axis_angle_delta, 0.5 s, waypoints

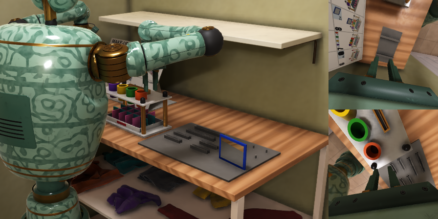R 392 -178 195, -1 0 -100, 80 -60 0, 26. L 589 288 227, -1 0 -100, -95 32 1, 27. Base. Camera -1055 -1008 685, 83 45 -33, 47 -88 -1

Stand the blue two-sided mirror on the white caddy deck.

right position: -5.3 -18.4 -3.1; rotation: -0.04 0.00 1.00 5.8; gripper: 2.4
left position: 0.0 0.0 0.0; rotation: 0.95 -0.33 0.02 0.1
base: 0.0 0.0 0.0
